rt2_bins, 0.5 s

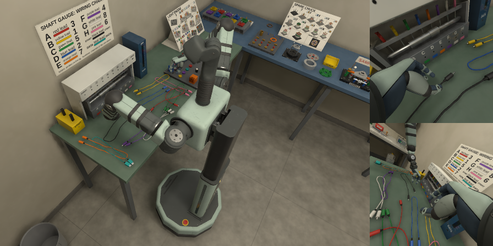R 392 -301 1101, 4 42 -91, 67 66 33, 14, tips 13 21 105, 13 58 105, 6 36 62, -8 34 55. L 566 43 918, -8 -48 -87, -99 17 0, 14, tips 12 -21 105, 13 -58 105, 5 -36 62, -8 -34 55. Base. Camera -221 718 2106, 27 -56 -79, -85 -53 8

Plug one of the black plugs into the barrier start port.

0 128 128 128 128 128 128 210 128 128 128 128 128 128 128 128 128 128 128 128 129 117 111 124 129 157 212 128 128 128 128 128 128 128 128 128 128 128 128 128 128 128
